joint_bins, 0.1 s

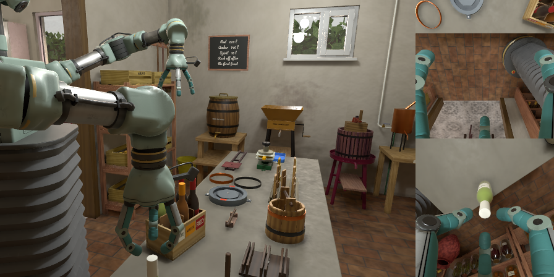R joints 107 70 -116 110 -116 94 -74, 426 -404 237, 0 0 -100, -9 -100 0, 39, tips 0 -28 146, 24 14 146, -24 14 147. L joints 122 39 -106 77 -111 125 -98, 540 285 474, 0 0 -100, 0 -100 0, 142, tips 0 82 147, 71 -41 147, -71 -41 147. Torso joints 411. Base. Camera 428 -874 536, 20 96 -22, 98 -20 2

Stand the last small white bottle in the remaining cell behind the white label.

127 128 128 128 128 126 129 70 128 128 128 128 128 128 128 128 128 128 128 128 128 128 128 128 255 128 128 128 128 128 128 128 128 128 128 128 128 128
